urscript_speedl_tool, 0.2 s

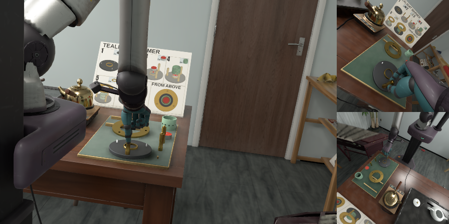R -72 412 1086, 1 100 4, 8 -5 100, 2, tips 14 34 124, 16 59 127, 6 44 71, -10 40 63, -21 40 57. Camera 1271, 3 28 96, 99 -11 0

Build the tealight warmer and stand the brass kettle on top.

speedl(in_tool([0.000, 0.000, 0.000, 0.00, 0.00, 0.00]), a=5)
rq_move(232)
set_thumb([0.000, -0.022, -0.005])
set_index([0.002, 0.016, 0.001])
set_middle([0.000, 0.000, 0.000])
set_ring([0.000, 0.000, 0.000])
set_little([0.000, 0.000, 0.000])
